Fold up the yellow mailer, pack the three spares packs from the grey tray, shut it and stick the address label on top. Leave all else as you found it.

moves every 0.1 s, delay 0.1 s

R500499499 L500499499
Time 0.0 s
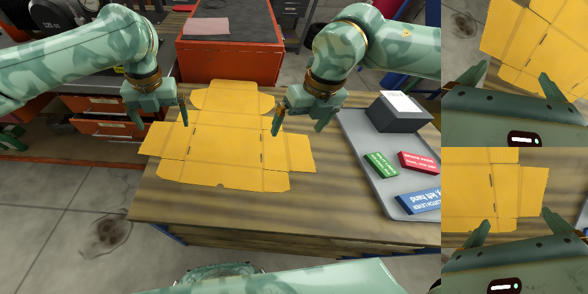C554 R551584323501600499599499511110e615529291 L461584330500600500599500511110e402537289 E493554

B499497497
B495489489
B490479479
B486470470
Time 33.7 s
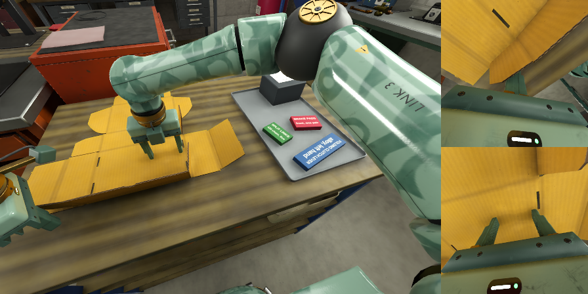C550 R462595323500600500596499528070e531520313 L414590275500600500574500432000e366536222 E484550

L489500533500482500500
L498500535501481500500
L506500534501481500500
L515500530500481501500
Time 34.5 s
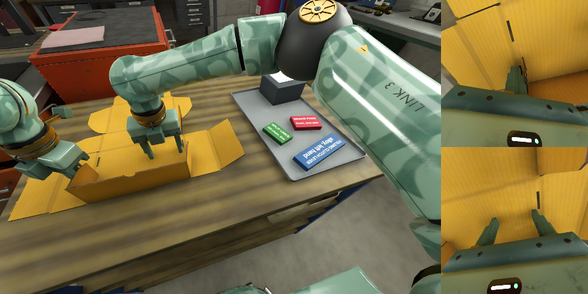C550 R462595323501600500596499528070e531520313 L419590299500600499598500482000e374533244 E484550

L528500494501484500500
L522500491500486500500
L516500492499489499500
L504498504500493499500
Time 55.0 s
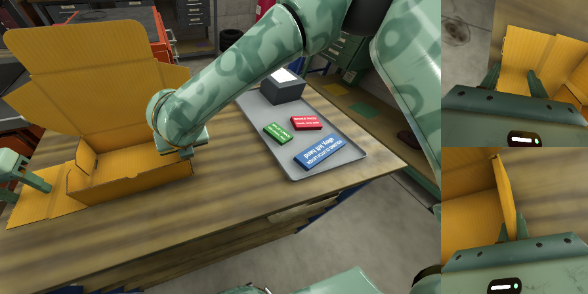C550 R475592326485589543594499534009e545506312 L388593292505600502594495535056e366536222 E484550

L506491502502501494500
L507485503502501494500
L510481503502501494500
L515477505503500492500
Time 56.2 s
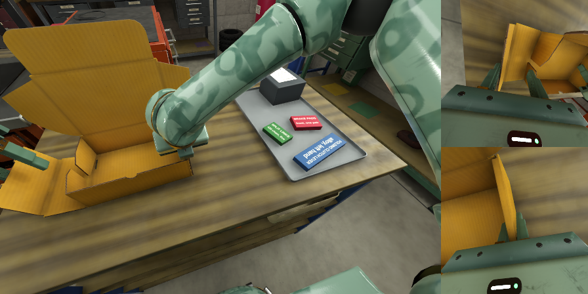C550 R475592325485589543594500533009e544505312 L400575296528596510590471533055e366532222 E484550

L472508489504500489490
L469510489504500489500
L468511489503500490479
L469511489503500491500
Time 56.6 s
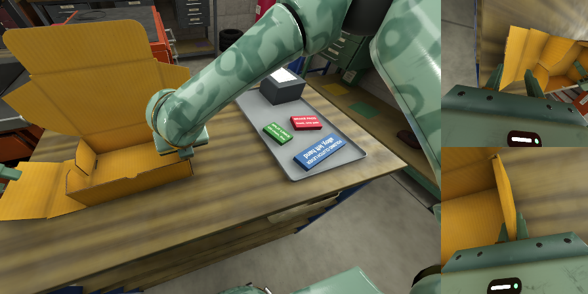C550 R475592325485589543594500534009e544505312 L387579291542589516584455530030e365536212 E484550

L472510489503500493484
L479507492502500495500
L485505495501500496500
L492503498
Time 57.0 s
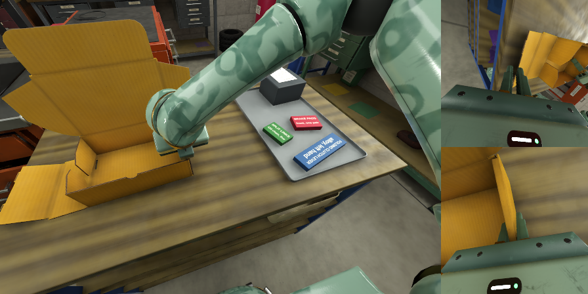C550 R475592325485589543594500534009e544505312 L377582287551584519579445528009e365538207 E484550

hold
hold
L500500500500500500491
hold
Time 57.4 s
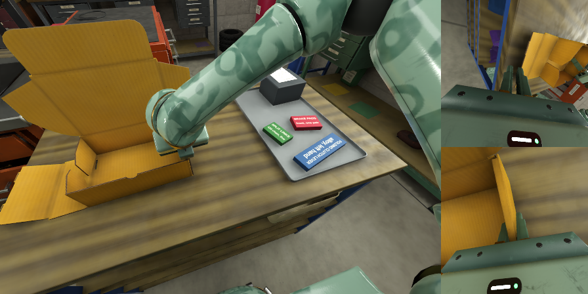C550 R475592325485589543594500534009e544505312 L376583287552583519578444528004e365538207 E484550

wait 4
L499501501
hold
hold
hold
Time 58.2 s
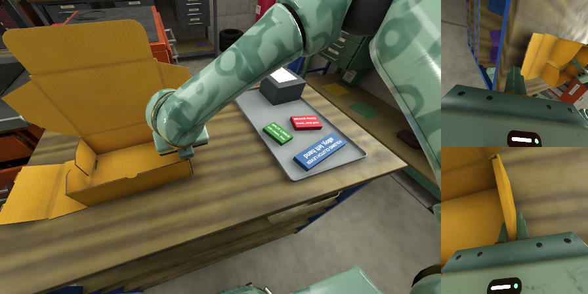C550 R475592325485589543594500534009e544505312 L375583287552583519578444528000e365538207 E484550

L502510501500500499500
L505520502501500497500
L510522503502500496500
L515518505501500496500
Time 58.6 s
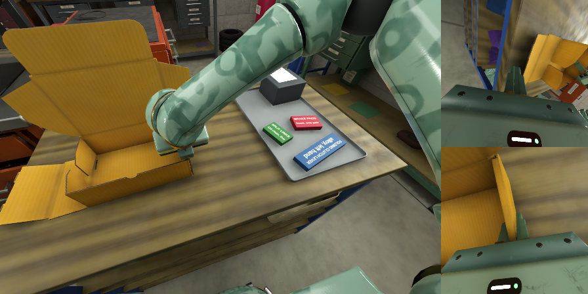C550 R475592325485589543594500534009e544505312 L377589288555581520576442528000e365539207 E484550

L520510508501500497500
L524503510
L527500510501500499500
L527499510501500498500
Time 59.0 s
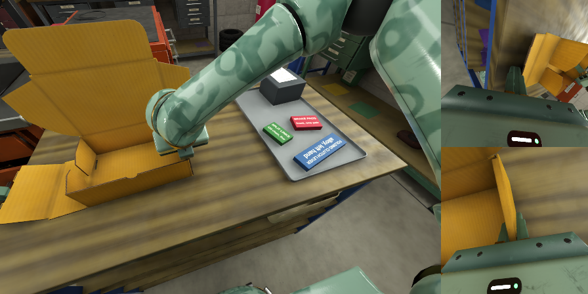C550 R475592325485589543594500534009e544506312 L386592291557579521575439527000e365540209 E484550

L527498509
L523497508500500499500
L513488505501499498500
L508485504501500497510
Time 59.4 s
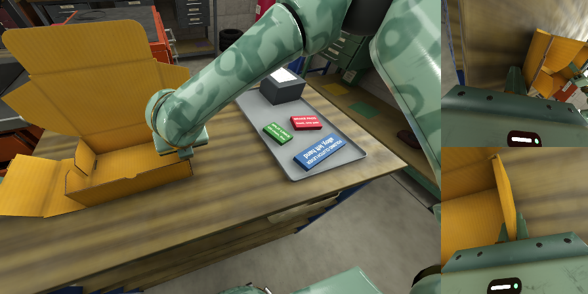C550 R475592325485589543594500533009e544505312 L395590294559578521573437526000e365541210 E484550

L508484504501500496508
L508485503502500495516
L511487503502500494500
L511489504502500493518
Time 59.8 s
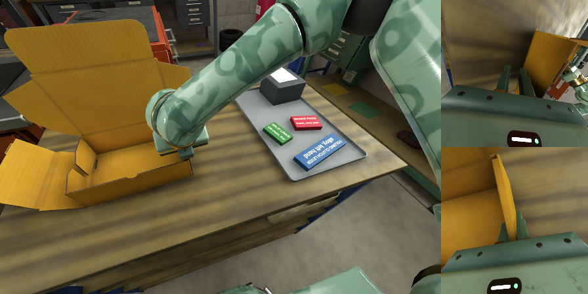C550 R475592325485589543594500533009e544505312 L398583295564573523569432525018e365540211 E484550

L512491505502500493500e500498502
L513493505502500494514e500498502
L514492506502500495500e500499504
L515492506501500497505
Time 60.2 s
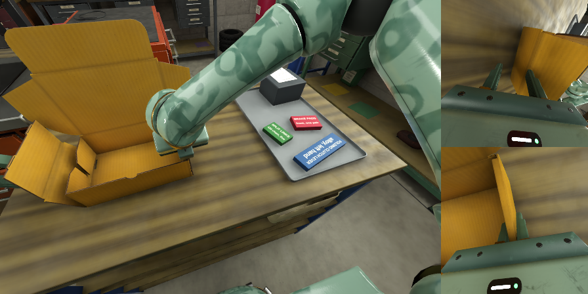C550 R475592325485589543594500533009e544505312 L404579297570566526562425523050e365539211 E484550

L515492506500500501500
L515492506499500503496
L516493506499500504500
L517494507499500504495
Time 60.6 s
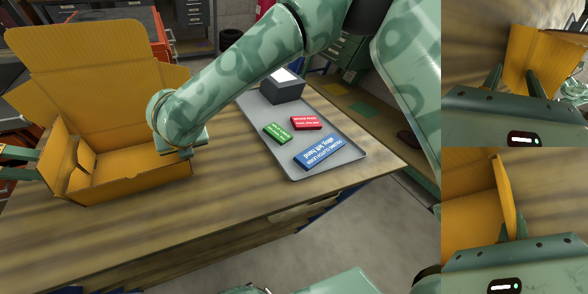C550 R475592325485589543594500533009e544505312 L410576300569568525564426523051e365539214 E484550

L517495507498500505500
L516497506497500507496
L515499505496500511500
L514501505494500515500
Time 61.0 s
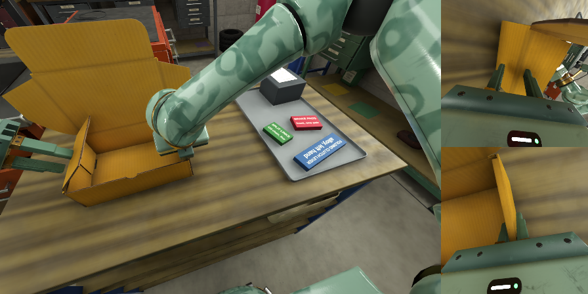C550 R475592325485589543594500533009e545505312 L417574302562575523570434526041e366537219 E484550

L511505504495500517500
L507508503496500518504
L504511502498499518500e505490518
L502514502501498518500e504490513
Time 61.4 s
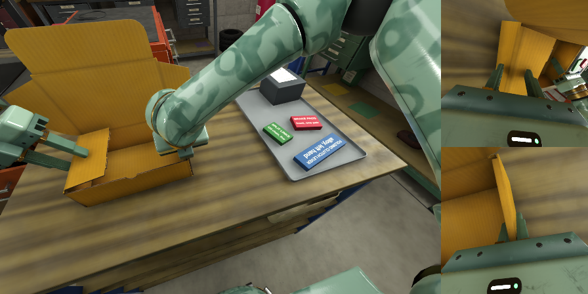C550 R475592325485589543594500533009e544505312 L421575304541589518584455530045e368534228 E484550

L499514503504497518500
L498513503507497518495
L497513503507497517500
L497513503508497517497
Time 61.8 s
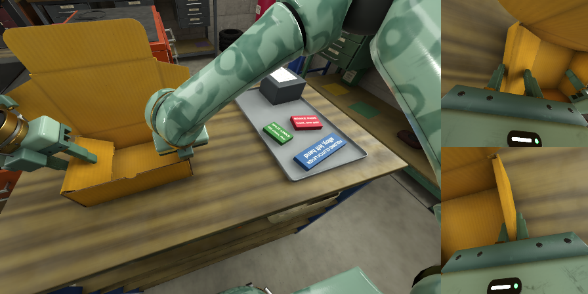C550 R475592325485589543594500533009e544505312 L421580305516595526592476531040e369530232 E484550

L497514504509498516500
L497514504509498515500
L497514504509497515500
L497512504509498513500
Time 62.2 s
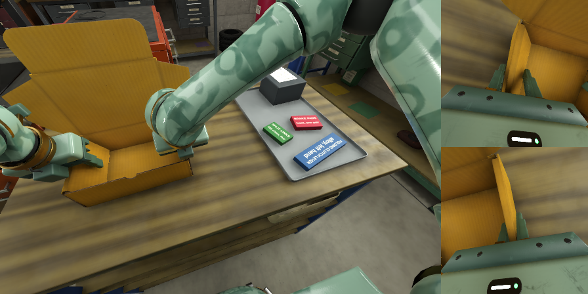C550 R475592325485589543594500533009e544505312 L420586306492592539594494533038e370530236 E484550

L498507502506499508500
L499503500502499503497
L499501500500500500500
hold
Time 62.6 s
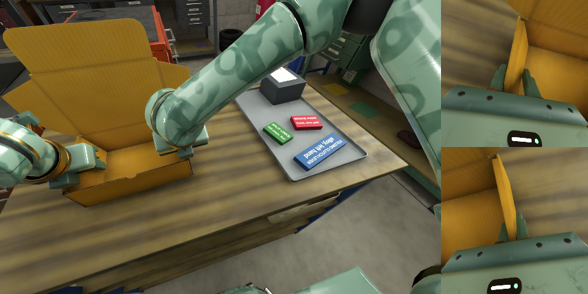C550 R475592325485589543594500533009e544505312 L420588307483587545594501535035e372532239 E484550

hold
hold
L497501500
L494500499500500500485
L493500498
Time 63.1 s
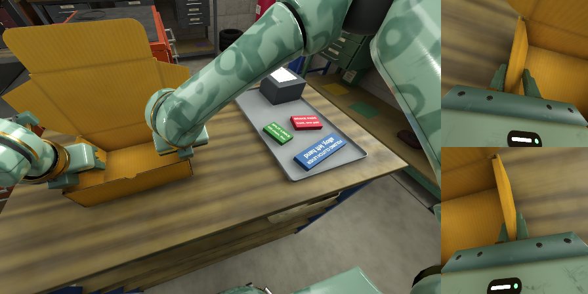C550 R475592325485589543594500533009e544505312 L419589307483588545594500534035e371532239 E484550

L491500498
L494501499500499502490
L495501499500499502486
hold
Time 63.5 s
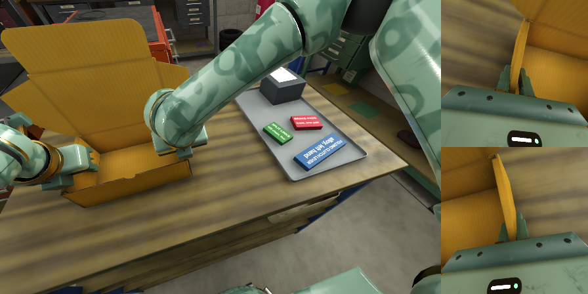C550 R475592325485589543594500533009e544505312 L417588306484587546594499534016e370532236 E484550

L500502500499500501497
hold
L500501500499500500497
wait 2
L497501500
L495502499499500500508
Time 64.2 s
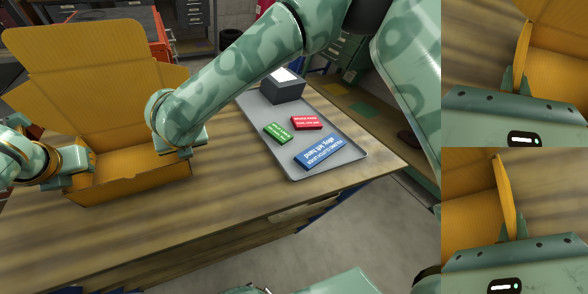C550 R475592325485589543594500533009e544505312 L417588306483587546594500534009e370532236 E484550

L494502498
L495503499
L496504499
L496506499
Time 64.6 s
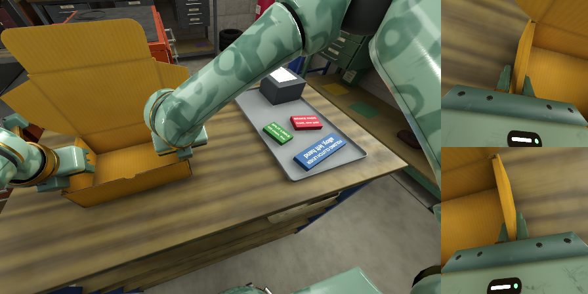C550 R474592325485589543594500533009e544505312 L416589305484587546594500533018e369533234 E484550

L496509499
L496511499499499501495
L495513499
L495515499
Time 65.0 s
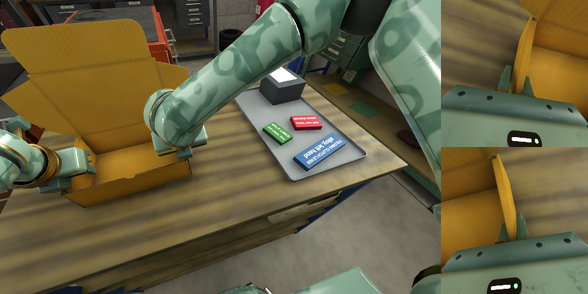C550 R474592325485589543594500533009e544505312 L416590306484587546594499534015e369534234 E484550

L495517499
L495518500
L495518500
hold
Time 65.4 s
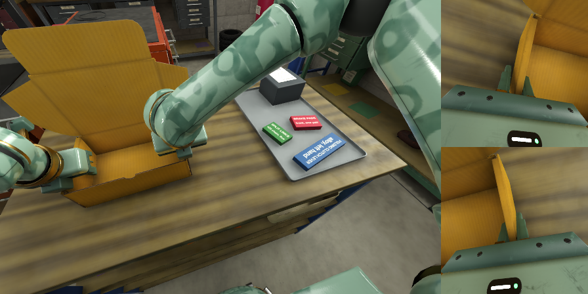C550 R474592325485589543594500533009e543506313 L416591306484588544594500534015e369534235 E484550

hold
L494510503502500502509
L494504505
L495499507
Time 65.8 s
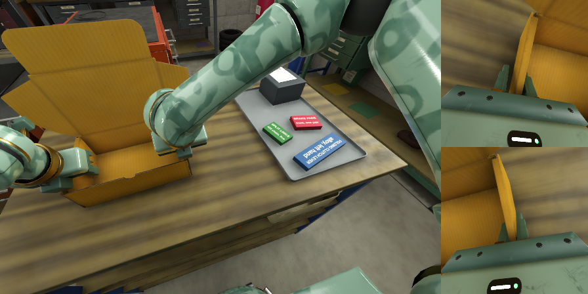C550 R474592325485589543594500533009e543506312 L416591305484589543594500534024e369534236 E484550

L496494507503501501500
L498486505499501499500
L501476500495501498500
L501467498490501497500
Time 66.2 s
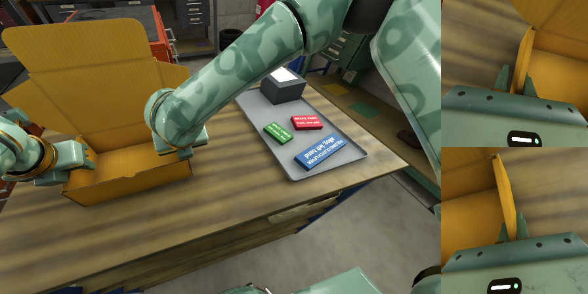C550 R475592325485589543595500533009e544505312 L415586307485590542594501533024e370532235 E484550

L502460498487501496521
L503457499488506498500
L505457500490514501500
L506457502493523505500
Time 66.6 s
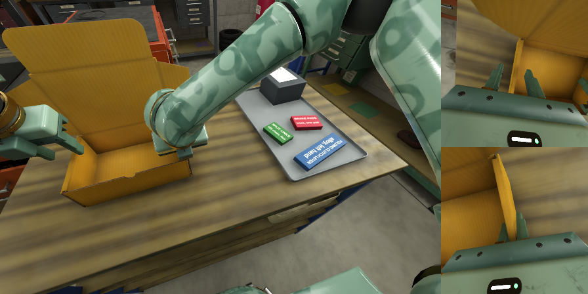C550 R475592325485589543595500533009e544505312 L416569306490596528596502526045e372522238 E484550

L507457504496531508500
L508459505497534509500
L508459506497534509500
L509457509497533509500
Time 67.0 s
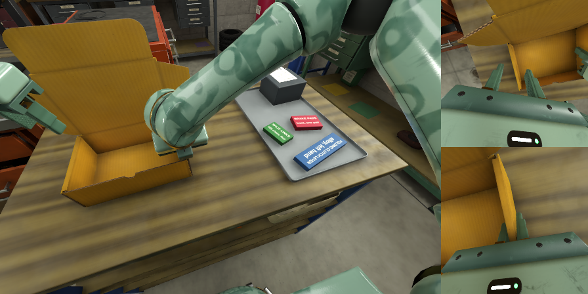C550 R475592325485589543595500533009e544505312 L419550307491596526597514480045e376514241 E484550

L510455512498532509500
L512453515497532509500
L513452517497533509500
L512457519497531509500
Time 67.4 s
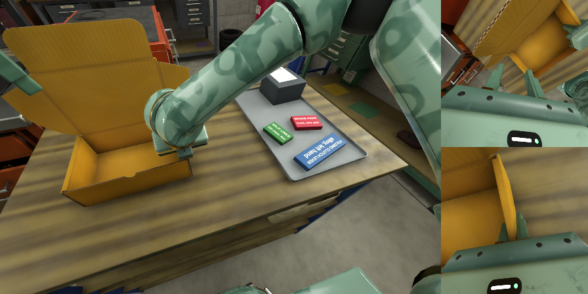C550 R475592325485589543595500533009e544505312 L424530312491596526573524436045e383505247 E484550

L510465520498528508500
L508480524497522505500
L505492528496516503500
L504500526497511502500
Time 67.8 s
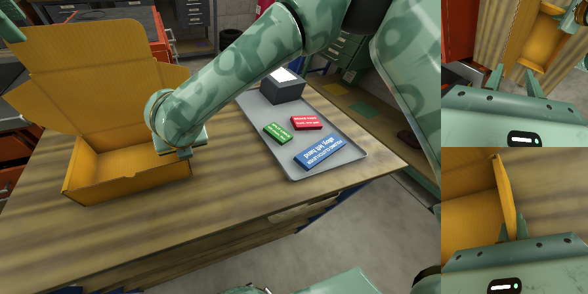C550 R475592325485589543595500532009e544505312 L428517322492597524541525412045e394499256 E484550

L502502519498507502500
L500502510499504501500
hold
L500501501
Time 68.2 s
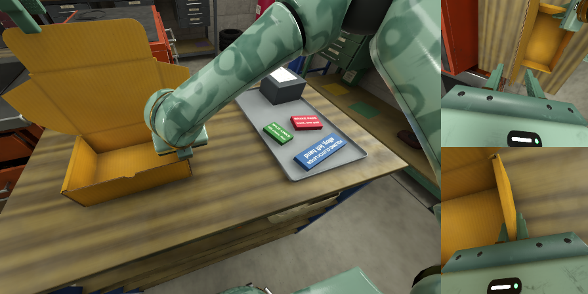C550 R475592325485589543595500532009e544505312 L429517328492597522531523408045e401500263 E484550

hold
hold
hold
L499509502
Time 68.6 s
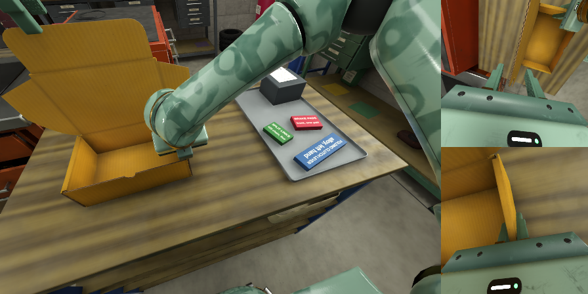C550 R475592325485589543595500532009e544505312 L429517328492597522531524408045e401500263 E484550

L498518504
L498523505
L499522504501500500500
L501515498
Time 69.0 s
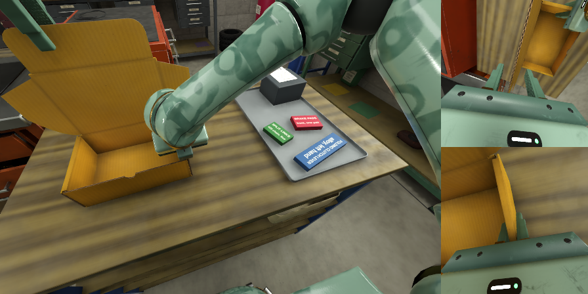C550 R475592325485589543595500533009e544505312 L428525330492597522531524408045e399504264 E484550

L503507491500500500476
L504503487
L504502488500500500472
L503501493
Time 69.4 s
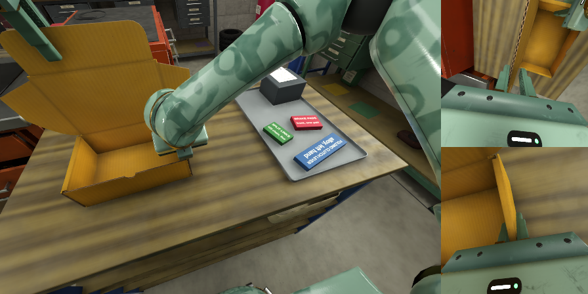C550 R475592325485589543595500533009e544505312 L430528326492597523531525408007e395506262 E484550

hold
hold
L500500501502500501500
L500502500513500505500
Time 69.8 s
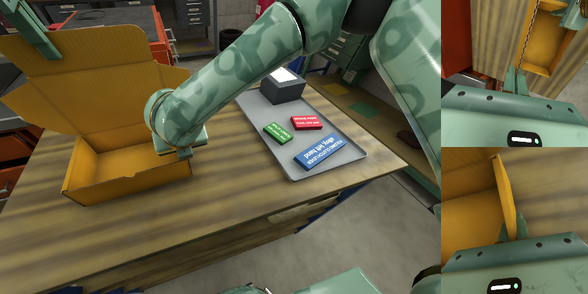C550 R475592325485589543595500532009e544505312 L430528324492597523531524408002e394506261 E484550

L500504500526500509500
L499506501532500511500
L498507504532500512500
L497509507532500512500
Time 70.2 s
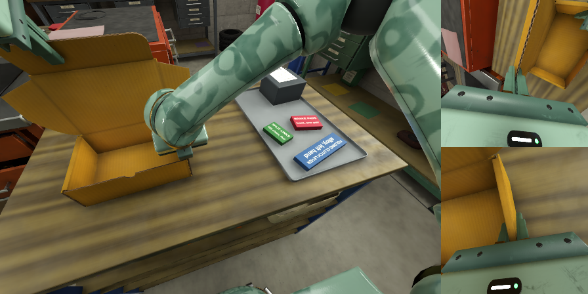C550 R475592325485589543595500532009e544505312 L430529324481580556526560424002e387512257 E484550

L496511509531499511500
L496513511531499511500
L495515512530499511500
L495516513530499511500
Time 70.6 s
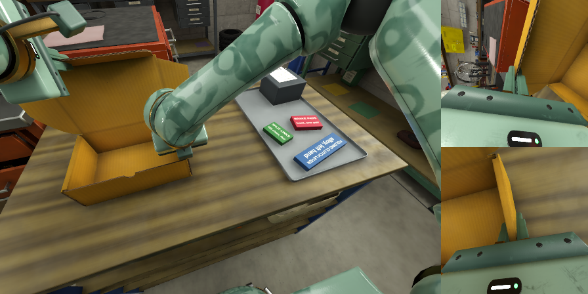C550 R475592325485589543595500532009e544505312 L429533328470540587513592462002e381526255 E484550

L495517512529499510500
L495516510525499509500
R500505502 L496514507517499506500
R500502502 L498507502502499501500
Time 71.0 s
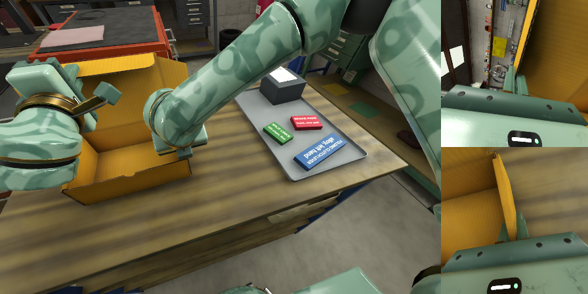C550 R475592325486589543595500532009e544505312 L428538332468494595498600505002e379543253 E484550

R500499503 L500501497488499496500e501491502
R501498508 L502497500482499494500
R501498515 L503496507482500494500
R501498523503501501500 L503496515482501494500
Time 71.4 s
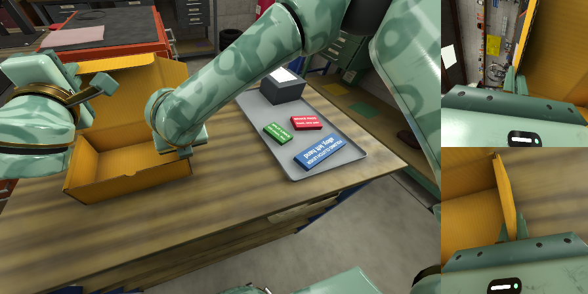C550 R475592326485589543595500532009e544505312 L428537333467509594502600491002e379542254 E484550

R501499528503502501500 L504496520482502494500
R501499529503503501500 L504496521483502494500
R500499529503503501504 L503496522483501495500
R500499529502503501500 L503496523482501495500
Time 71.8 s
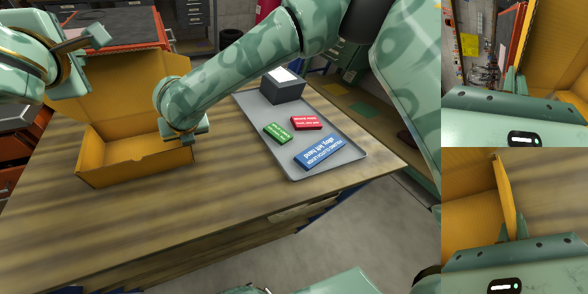C550 R475592337486588544595500531010e547508314 L429534341473535590510594467002e383534258 E484550

R500499527502503501500 L503496522483501495500
R501499523 L503498519487501497500
R500499517502503500500 L502500515491500499500
R500499510 L501501508
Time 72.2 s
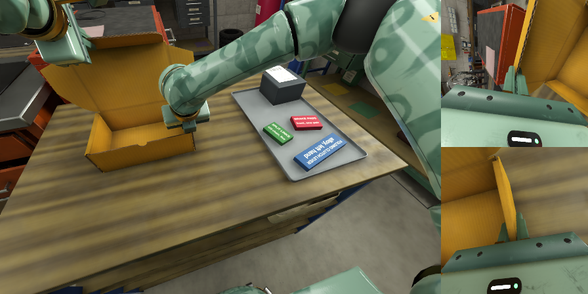C550 R475592347486588545596500529009e548512315 L431531349478554581515584448002e388528264 E484550

L500502502
L499502500498499501500
hold
hold
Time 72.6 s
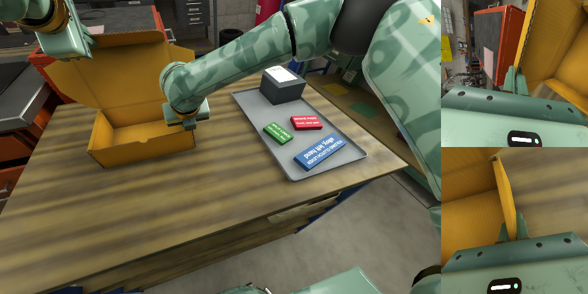C550 R475592349487588545596500528009e548512315 L431531351479557580516583446002e390527265 E484550

R497496504502501501515 L500501498498499501533
R495492507501501500500 L498500495497499501500
R496485504498501499500 L491499493
R499476499494501498500 L481498491
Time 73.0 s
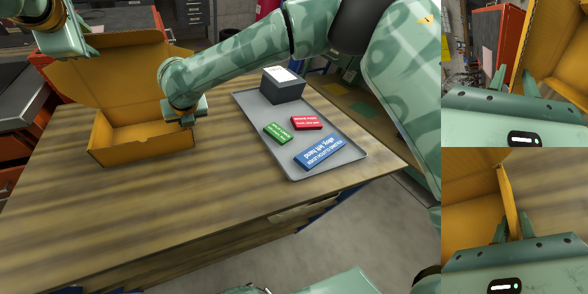C550 R474589351487588545596500528024e547512315 L430531349478558578516581444035e390526265 E484550

R501465497489500497500 L470497487
R503460496486499496540 L463497484
R513467496488494496540 L463497485
R527476497492488497527 L466499488499500499510
